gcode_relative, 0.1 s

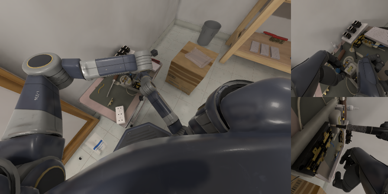R 513 -175 524, 47 -66 -59, 82 58 1, 13, tips 18 27 106, 18 67 108, 7 44 74, -10 40 66, -21 39 59. L 475 -55 610, 4 2 -100, -89 -46 -4, 5, tips 16 -37 124, 24 -55 125, 6 -58 125, -10 -43 56, -22 -42 51. Camera 91 -20 1083, 42 -13 -90, -31 -95 0

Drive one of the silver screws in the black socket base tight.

T1 G91 G1 X0.0 Y0.0 Z0.0 A0.0 B0.0 C0.0 S13.3
T2 G91 G1 X-0.8 Y0.6 Z-0.2 A-0.1 B-0.2 C-11.4 S0.0
T2 M100 (thumb) 0.4 -2.1 0.0
T2 M100 (index) -0.9 1.8 0.0
